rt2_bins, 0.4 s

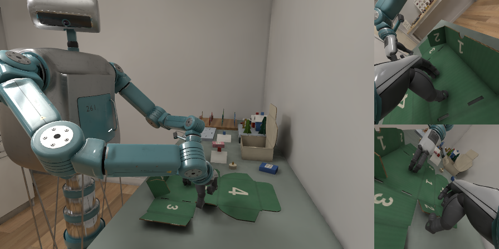R 570 -132 42, 5 12 -99, 31 94 13, 29, tips 16 17 107, 16 77 107, 6 44 74. L 474 37 17, 1 -1 -100, -9 100 -1, 50, tips 16 -15 124, 21 -81 125, 4 -79 125. Base. Camera 628 -704 412, -20 95 -23, 98 21 1

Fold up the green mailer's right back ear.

0 128 161 142 128 128 128 189 128 128 128 128 128 128 128 128 128 128 128 128 128 128 128 127 128 130 129 128 126 128 127 127 128 128 128 128
